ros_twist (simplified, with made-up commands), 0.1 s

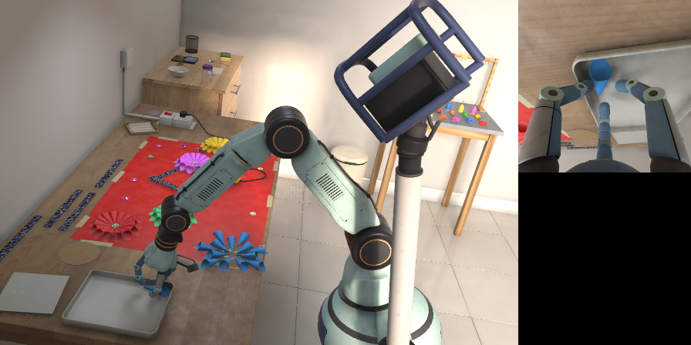R 517 61 781, 22 -3 -98, 59 80 11, 37, tips 0 -27 146, 23 13 147, -23 13 147. Base. Camera 218 1137 1722, 4 -89 -45, -99 -11 13

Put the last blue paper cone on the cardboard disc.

twist: {linear: {x: -0.009, y: 0.023, z: -0.015}, angular: {x: 0.00, y: 0.00, z: -0.18}}
gripper: {position: 0.038}
thumb: {thumb_x: 0.000, thumb_y: 0.000, thumb_z: 0.000}
index: {index_x: 0.000, index_y: 0.000, index_z: 0.000}
middle: {middle_x: 0.000, middle_y: 0.000, middle_z: 0.000}
cmd_vel: {linear: {x: 0.000, y: 0.000}, angular: {z: 0.00}}
